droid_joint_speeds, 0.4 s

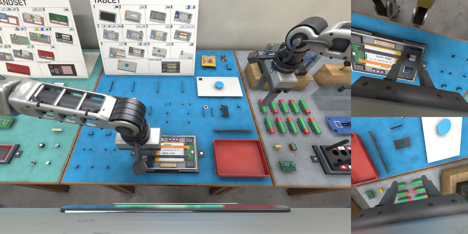R joints 86 57 -102 97 -94 74 -47, 453 -296 111, 0 0 -100, 100 -4 0, 62. L joints 69 35 -105 125 60 -79 95, 275 94 46, 0 0 -100, 2 100 0, 43. Torso joints 462. Base. Head 0 58. Camera 109 0 519, 53 0 -85, 0 -100 0

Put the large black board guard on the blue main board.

[0.00, 0.00, 0.00, 0.00, 0.00, 0.00, 0.00, 0.43, -0.04, -0.07, -0.03, -0.08, -0.04, -0.03, 0.02, 0.64, 0.000, 0.000, 0.000, 0.000, 0.00, 0.00]
